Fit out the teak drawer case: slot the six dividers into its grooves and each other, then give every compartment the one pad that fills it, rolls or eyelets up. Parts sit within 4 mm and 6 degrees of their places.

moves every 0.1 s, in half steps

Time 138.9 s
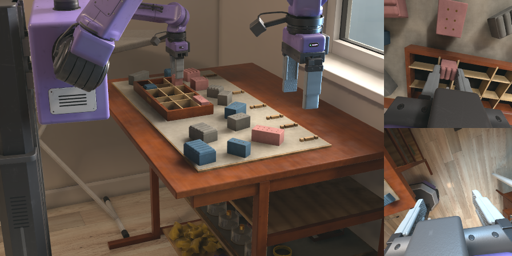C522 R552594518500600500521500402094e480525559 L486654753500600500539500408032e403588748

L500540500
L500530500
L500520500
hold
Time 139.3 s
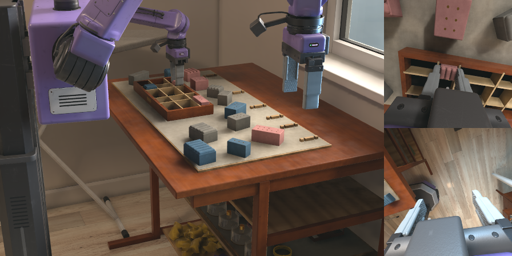C522 R552594518500600500521500402094e480525559 L487660753500600500539500408032e404588748

hold
L500500500
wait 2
L500500500499500502510
L500500500499500502509
hold
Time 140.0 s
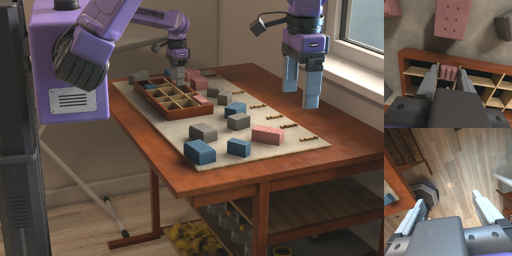C522 R552594518500600500521500402094e480525559 L487660753499600500539500408041e405588748

hold
L500490500
L500474500
L520462492501488498500
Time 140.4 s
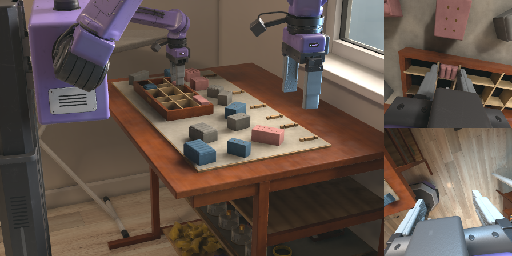C522 R552594518500600500521500402094e480525559 L487658753499600500539500408041e405588748

L554458482501468498500
L589468469500450500500
L612482461499438502500
L619494458500434500520
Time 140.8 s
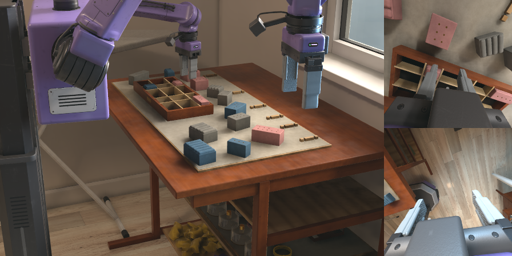C522 R552594518500600500521500402094e480525559 L499653749499600500561500420041e417585749

L621498459501434498500
L602502466501442498500
L574510474499458497500
L544512486499476497500
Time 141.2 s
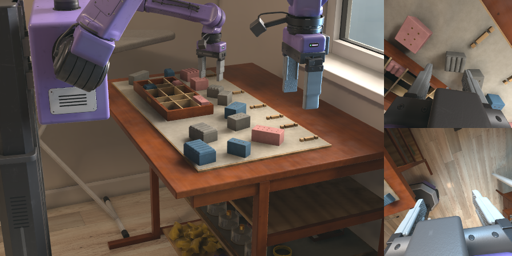C522 R552594518500600500521500402094e480525559 L518653742499600500585501447061e436581745

L519510494499490497500
L506504499
hold
L500498500500500500500
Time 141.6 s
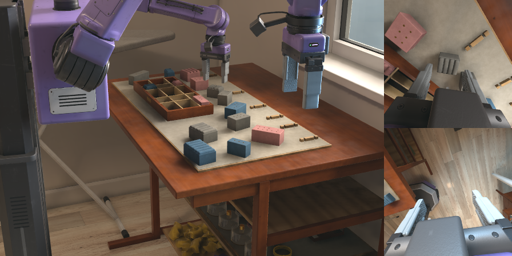C522 R552594518500600500521500402094e480525559 L520654742500600500587500451061e438581744

hold
hold
L500520500
L500538500500498500500
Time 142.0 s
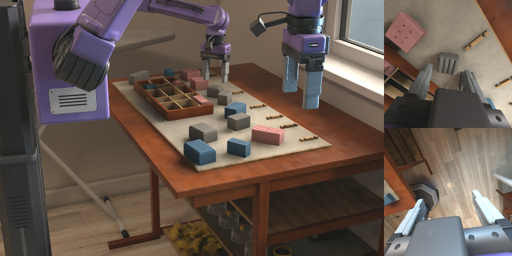C522 R552594518500600500521500402094e480525559 L521654742500600500587500451061e439581744

L500546500
L500534500
L500518500
hold
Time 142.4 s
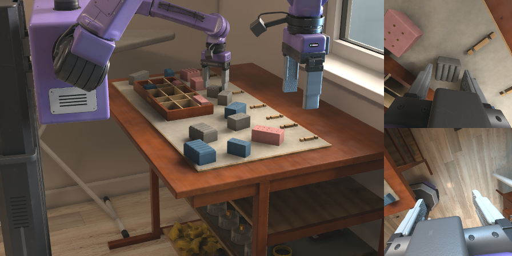C522 R552594518500600500521500402094e480525559 L521661742500600500588500452061e440582744

hold
L500500500500500500476
hold
hold
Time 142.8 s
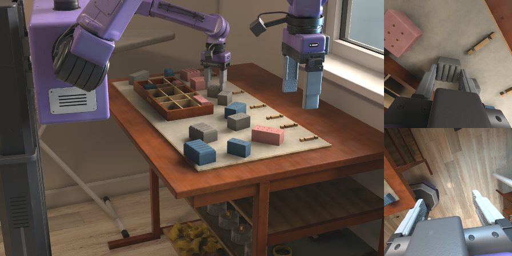C522 R552594518500600500521500402094e480525559 L521661742500600500588500452045e440583744

hold
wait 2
L498472499500502500490e491496503
L490446493500504500500e478490507
L465424476500514500500e451484515
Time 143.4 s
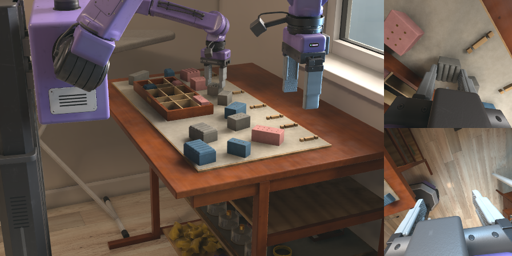C522 R552594518500600500521500402094e480525559 L520657741500600500587500451044e439582744

L433426453500528500500e430486520
L406442435500540500500e412496522
L391464425499546502500e407510518
L385484420499548502500
